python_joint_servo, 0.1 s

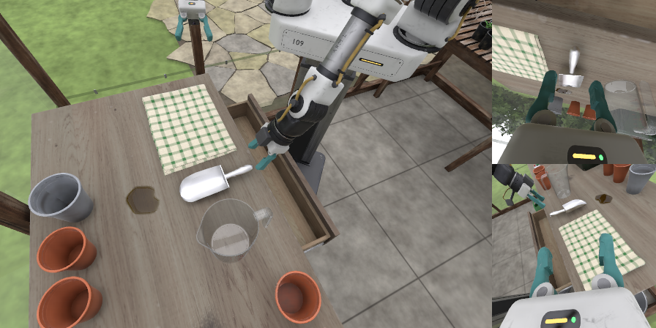R joints 103 33 16 131 -128 -65 -162, 225 -399 1113, 79 41 -46, 48 -88 4, 72. L joints -31 51 -1 101 -106 -15 -90, 454 -111 988, 21 -40 -89, 79 61 -9, 50. Torso joints 830. Camera 801 -39 1511, -50 -15 -85, -36 93 5
right.servo_j([1.806, 0.573, 0.278, 2.286, -2.238, -1.131, -2.819])
right.gripper.move(0.072)
left.servo_j([-0.547, 0.897, -0.011, 1.757, -1.852, -0.258, -1.573])
left.gripper.move(0.050)
torso.move(0.830)

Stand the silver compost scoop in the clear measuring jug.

right.servo_j([1.807, 0.573, 0.278, 2.287, -2.239, -1.132, -2.820])
left.servo_j([-0.716, 1.003, -0.133, 1.635, -1.885, -0.225, -1.312])
